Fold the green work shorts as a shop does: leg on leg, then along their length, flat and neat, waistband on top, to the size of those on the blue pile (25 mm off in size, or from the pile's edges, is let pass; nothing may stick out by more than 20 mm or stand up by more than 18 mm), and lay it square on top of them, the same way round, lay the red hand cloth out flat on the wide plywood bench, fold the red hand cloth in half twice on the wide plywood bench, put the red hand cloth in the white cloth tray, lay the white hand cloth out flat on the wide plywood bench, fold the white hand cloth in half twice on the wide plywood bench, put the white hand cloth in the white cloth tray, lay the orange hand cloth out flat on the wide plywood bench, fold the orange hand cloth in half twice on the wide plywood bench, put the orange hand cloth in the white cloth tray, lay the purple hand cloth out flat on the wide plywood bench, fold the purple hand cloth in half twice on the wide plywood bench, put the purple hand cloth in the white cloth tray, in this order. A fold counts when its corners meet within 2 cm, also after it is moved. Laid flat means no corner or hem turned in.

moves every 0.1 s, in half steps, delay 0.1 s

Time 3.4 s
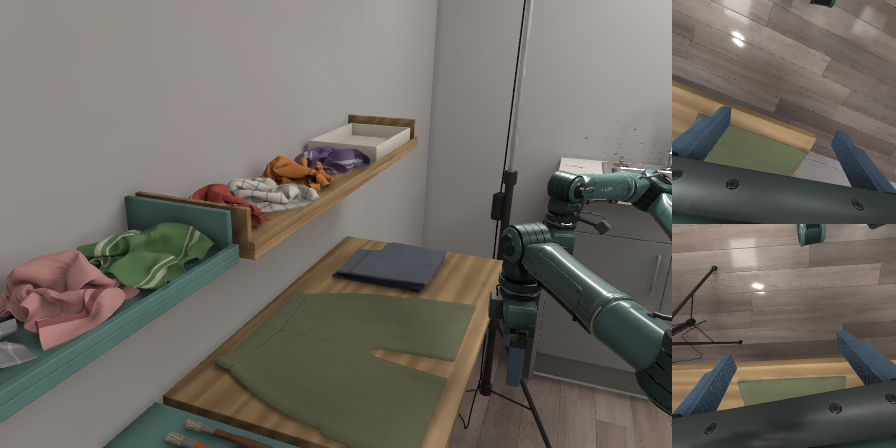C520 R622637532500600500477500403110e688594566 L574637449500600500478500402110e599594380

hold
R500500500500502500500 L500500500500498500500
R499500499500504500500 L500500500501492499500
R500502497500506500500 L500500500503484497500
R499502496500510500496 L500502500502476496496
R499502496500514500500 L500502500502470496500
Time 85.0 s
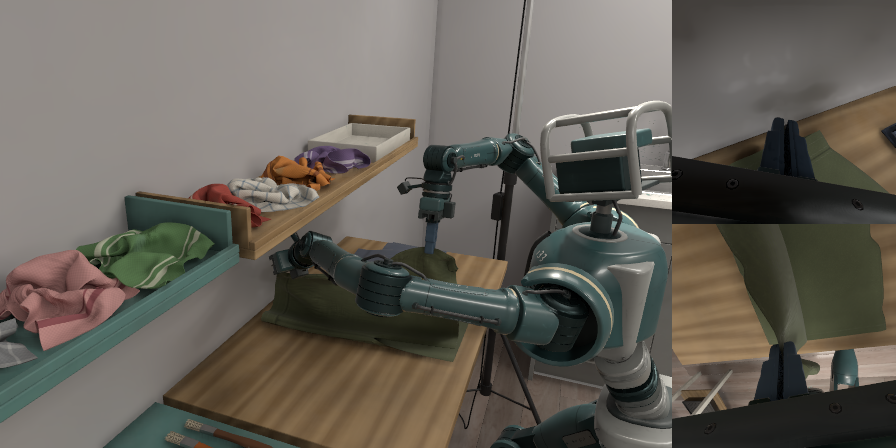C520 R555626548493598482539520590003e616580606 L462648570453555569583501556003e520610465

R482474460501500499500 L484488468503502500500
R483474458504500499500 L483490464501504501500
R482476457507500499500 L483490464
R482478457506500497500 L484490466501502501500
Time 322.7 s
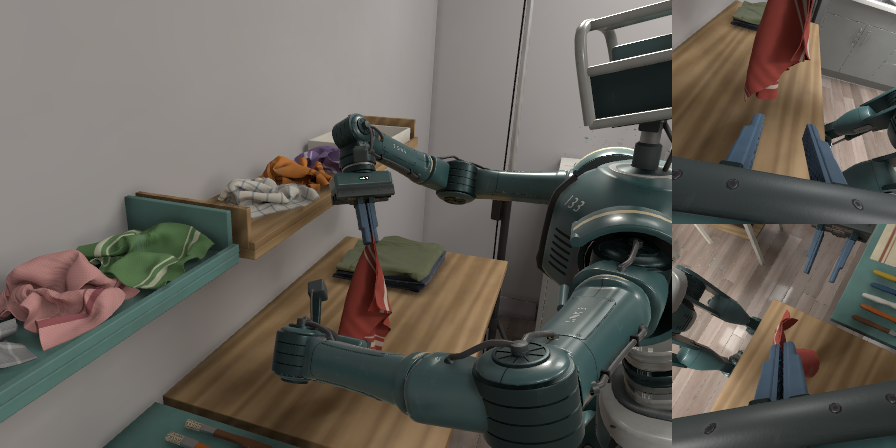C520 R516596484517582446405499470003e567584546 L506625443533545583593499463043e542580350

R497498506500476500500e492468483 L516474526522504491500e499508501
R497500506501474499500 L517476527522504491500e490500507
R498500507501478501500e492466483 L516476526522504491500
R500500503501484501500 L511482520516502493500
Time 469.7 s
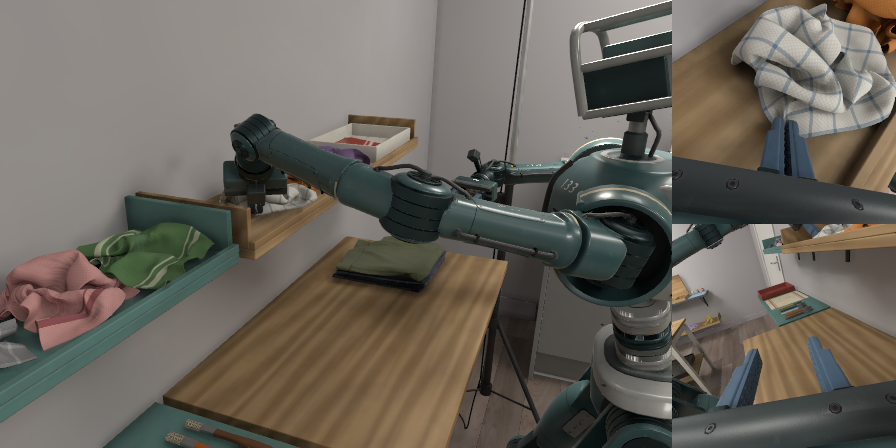C520 R573607574438517424422500563051e682592610 L461588505490577563599500516003e526561429

hold
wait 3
L497510500
hold
hold
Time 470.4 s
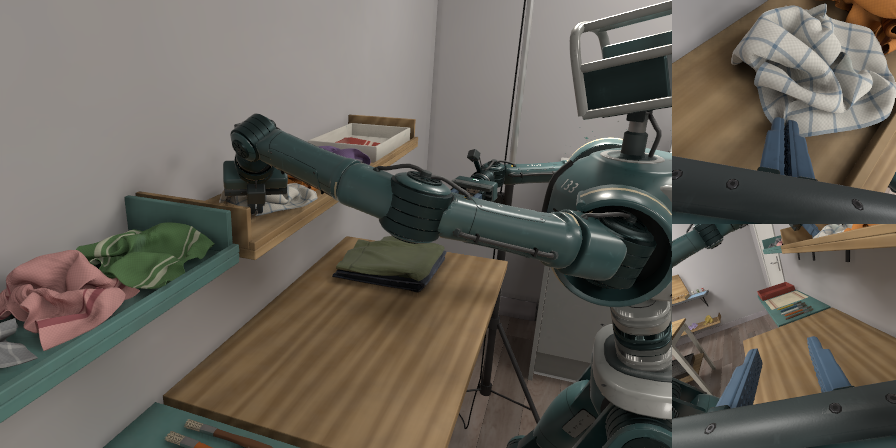C520 R573607574438517424422500563051e682592610 L461588505490577563599500516003e526561429

L500512500
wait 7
L499510499
hold
hold
L500512500
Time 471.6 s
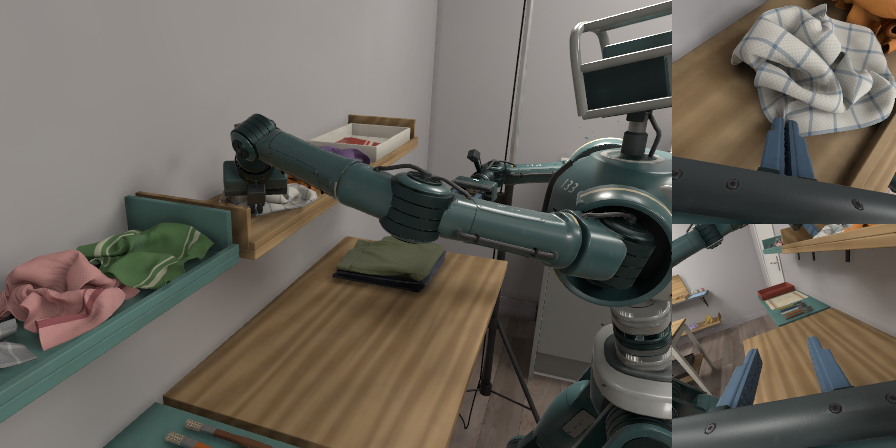C520 R573607574438517424422500563051e682592610 L461588505489577563599501516003e526561429

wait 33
L499502501500500500500
hold
L500502500
hold
hold
hold
L500500500
hold
hold
hold
L500500500500500500506
hold
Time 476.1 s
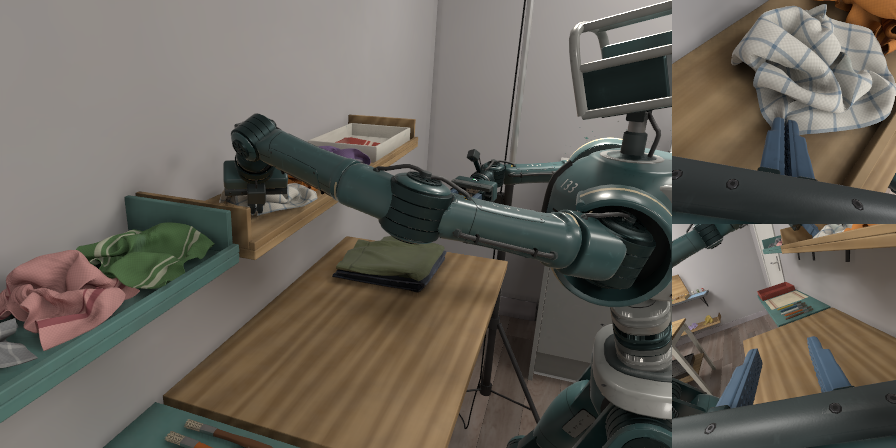C520 R573607574438517424422500563051e682592610 L461588505489577563599501516003e527561429

hold
hold
L500500500500500500495
hold
hold
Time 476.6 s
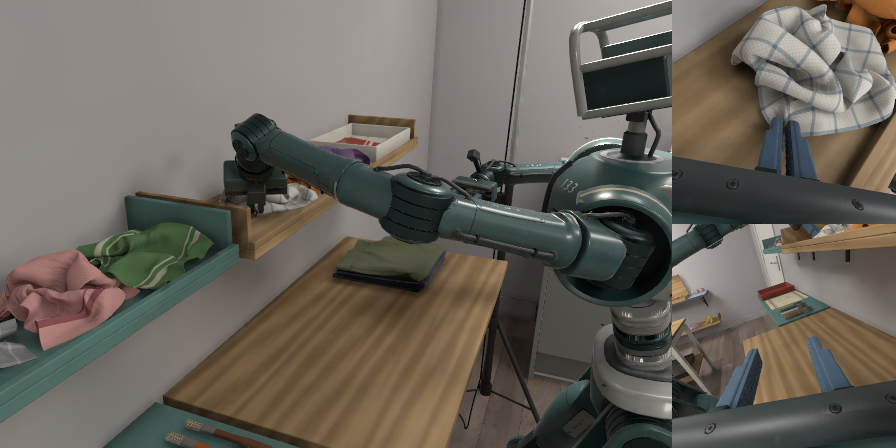C520 R573607574438517424422500563051e682592610 L461588505489577563599501516002e527561429

hold
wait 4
L500504500499500499500
L499504499497500497500
L500496500
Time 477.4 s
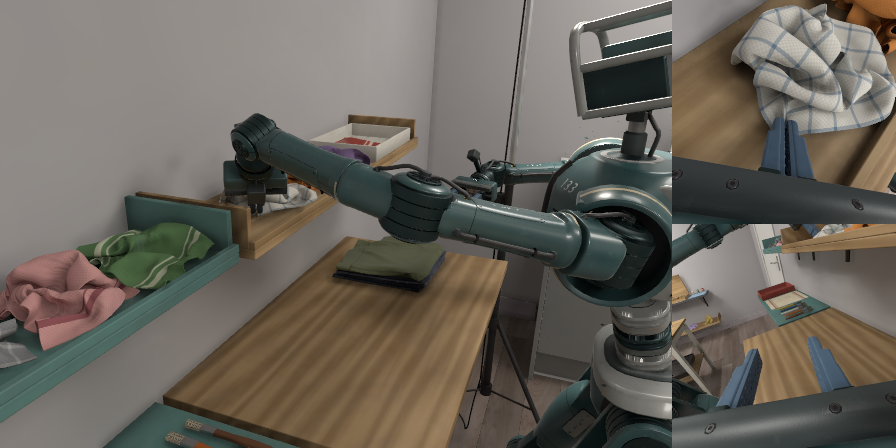C520 R573607574438517424422500563051e682592610 L461588505490577563599500516002e527561429

L501486501
L500474500497500500500
L500466500
L503462503
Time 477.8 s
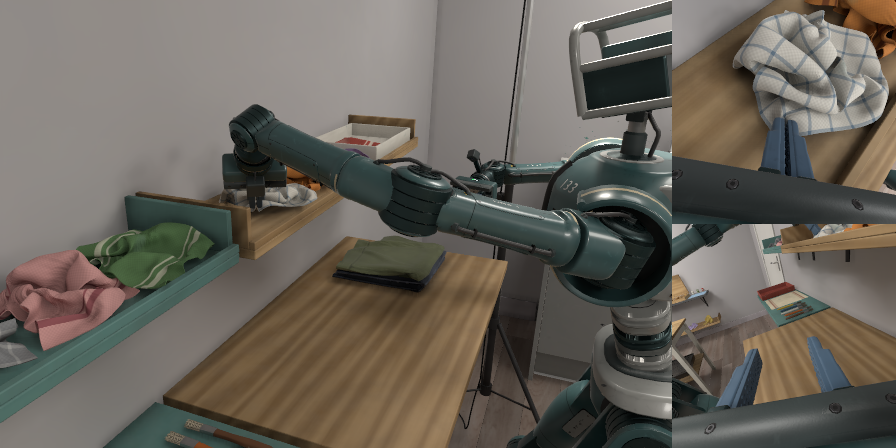C520 R573607574438517424422500563051e682592610 L461584505491578561599500516002e527559431

L504462502500498500500
L506456500503492500500
L510448502503490500500
L514442500504488502500
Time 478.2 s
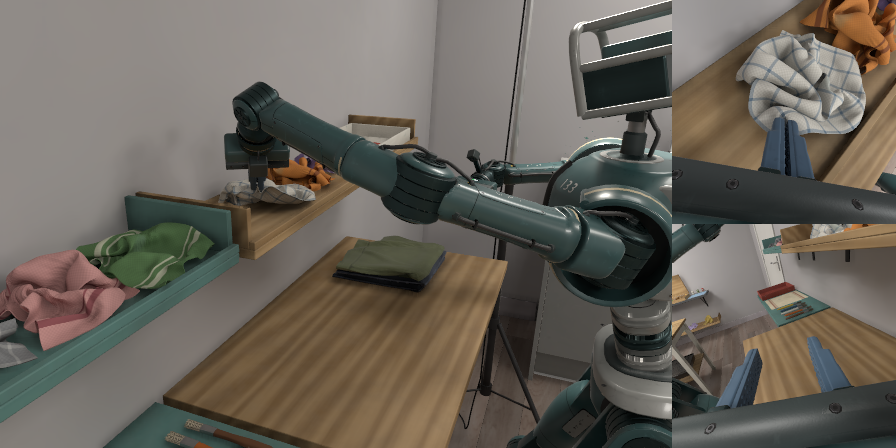C520 R573607574438517424422500563051e682592610 L462574506488578562598499520002e528555433

L518438502504488502500
L520438501504488502500
L521438502503488500500
L523438504503488500500
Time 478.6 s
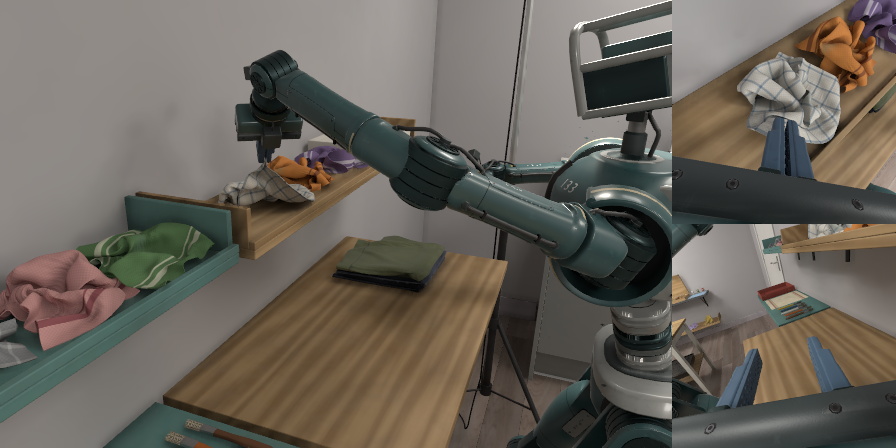C520 R573607574438517424422500563051e682592610 L466561506481576563596500529002e530549430

L527438505504488502500
L531436504504486502500
L534434504504484502500
L538436505503484500500
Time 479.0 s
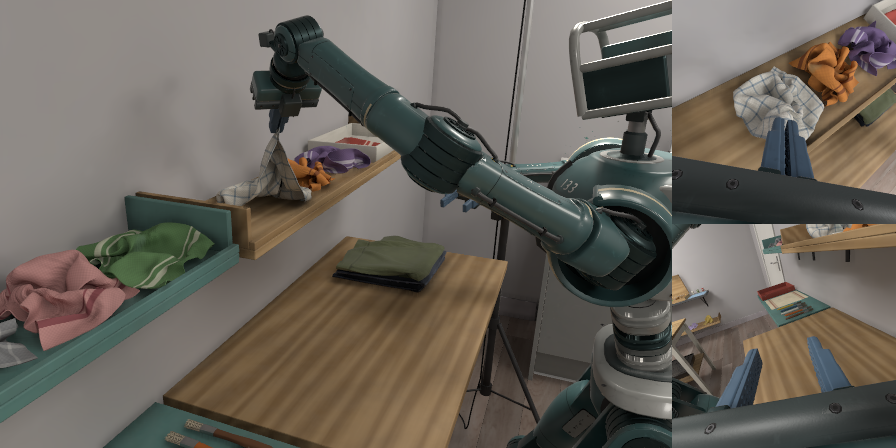C520 R573607574438517424422500563051e682592610 L472546507474574562592500538002e534542428

L541440506501486501500e527460491
L545452504503486503500e526464484
L547464503504486502500
L548476502503484500500
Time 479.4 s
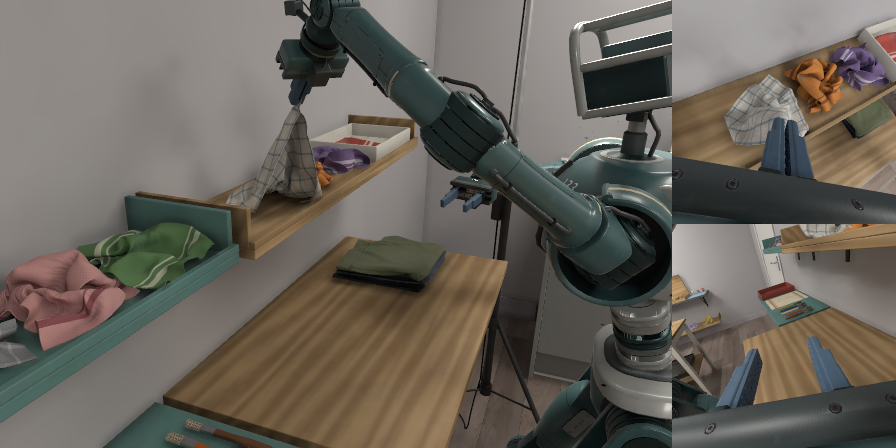C520 R573607574438517424422500563051e682592610 L482534508466572561587500549002e539534425

L555486503500482500500
L564490504500482500500
L568490502500482500500
L565494499499482499500
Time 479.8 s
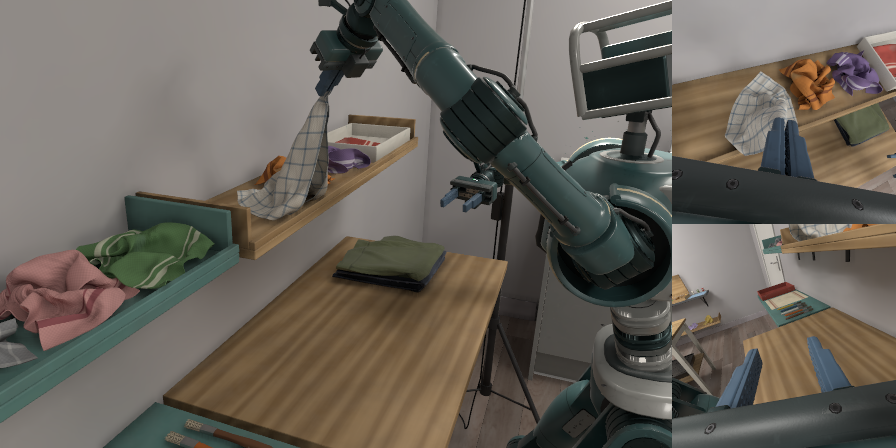C520 R573607574438517424422500563051e682592610 L494531509458571556580500560002e545530420

L564496501499482499500
L558498503500482500500
L551500505499484499500
L542508501497486497500e524478499
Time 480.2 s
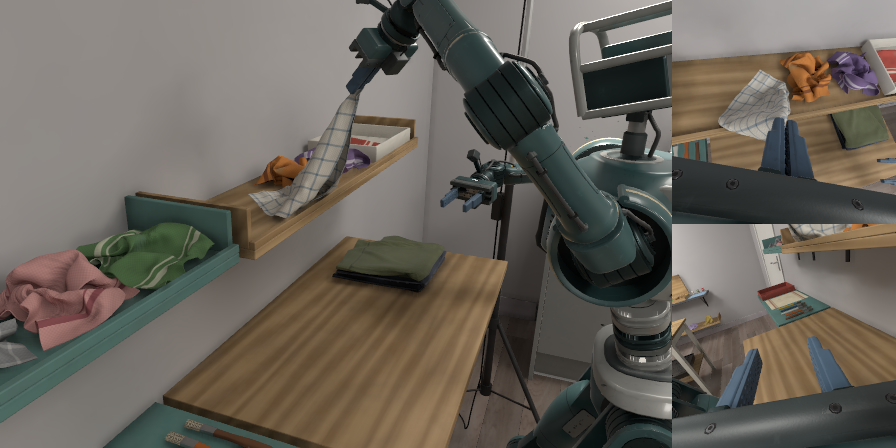C520 R573607574438517424422500563051e682592610 L508530509451571549571500571002e551525417

L538516503497488497500
L535526503499490499500
L532536502499490499500
L530544502497490497500
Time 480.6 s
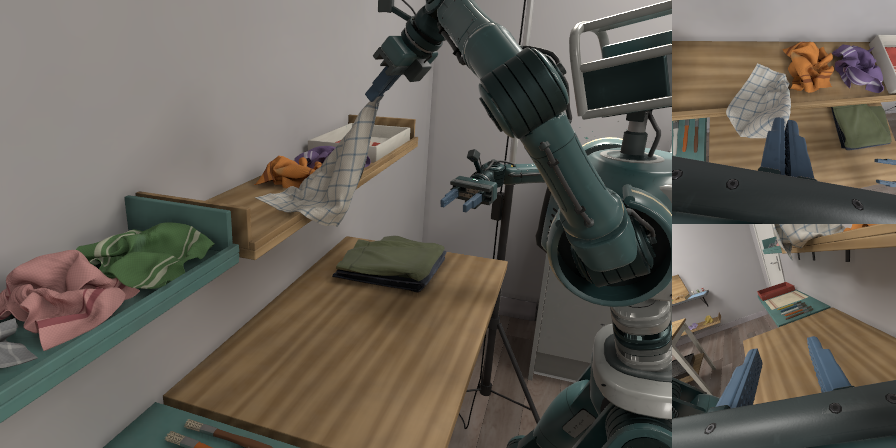C520 R573607574438517424422500563051e682592610 L516535509447573544564500577002e555521416

L528550501497490497500
L524556502497490497500
L518556502497492497500
L510544502500494497500
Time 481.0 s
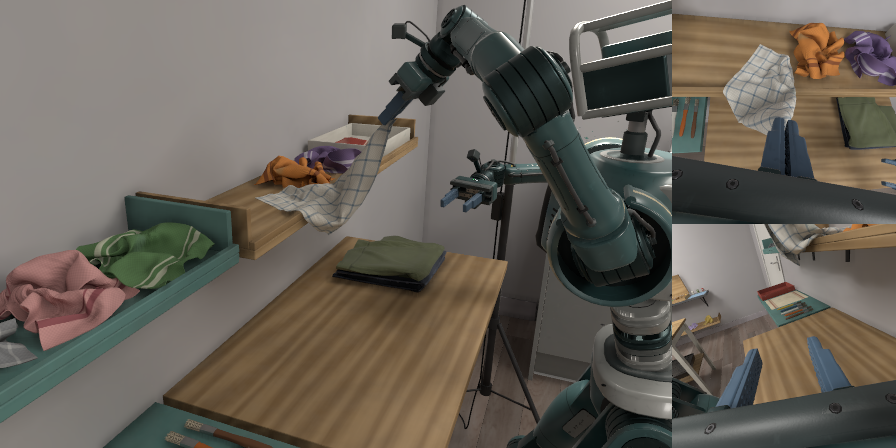C520 R573607574438517424422500563051e682592610 L522546510446575538558501581002e556521416

L506528500
L503512500499498499500
L500504500
hold
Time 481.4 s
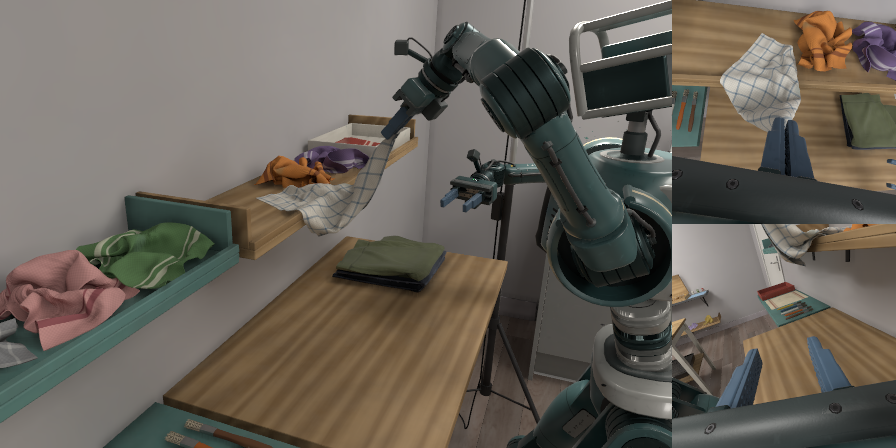C520 R573607574438517424422500563051e682592610 L523551510445575537556500583002e555521416

L500500500
hold
hold
hold
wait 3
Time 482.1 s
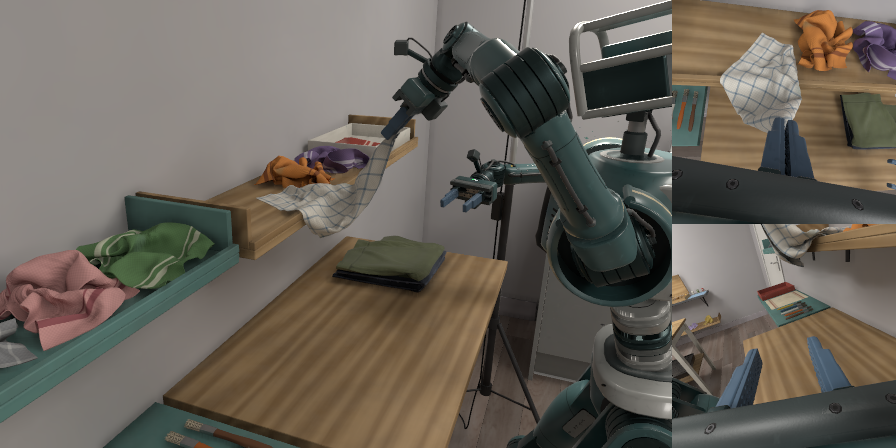C520 R573607574438517424422500563051e682592610 L523551510445575537556501583002e555521416

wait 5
L504500499
L510500499499500499500
L517498498497500494500e510492502
L524498497496502493500
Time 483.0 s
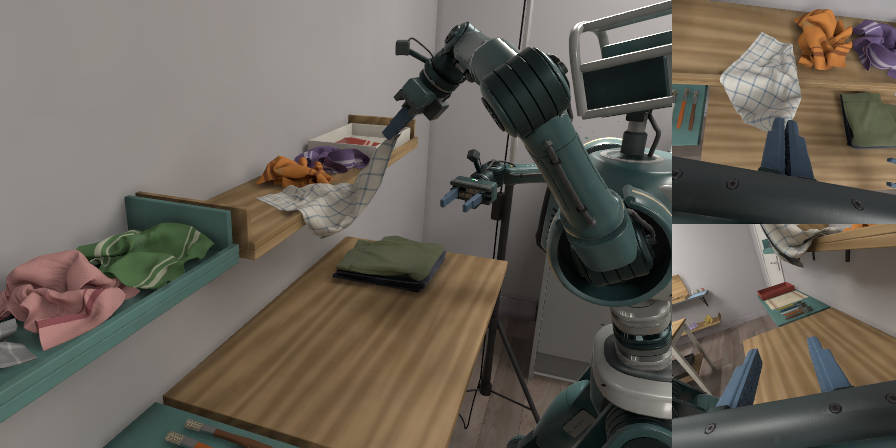C520 R573607574438517424422500563051e682592610 L524551510446576536556501583002e555521416

L528500495495502494500
L531500495495500494500
L531498495495500491500
L530498497495502491500
